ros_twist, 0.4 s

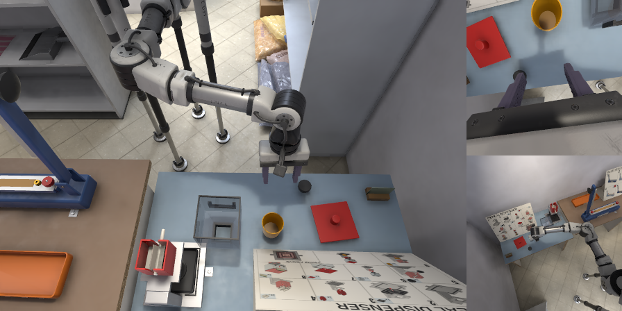R 851 -92 878, 16 -11 -98, -60 -80 -1, 65. Base. Camera 1046 -357 1525, -43 28 -86, 61 79 -5

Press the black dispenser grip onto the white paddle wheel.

twist: {linear: {x: 0.053, y: 0.163, z: -0.086}, angular: {x: 0.24, y: 0.30, z: 0.02}}
gripper: {position: 0.065}
cmd_vel: {linear: {x: 0.000, y: 0.000}, angular: {z: 0.000}}
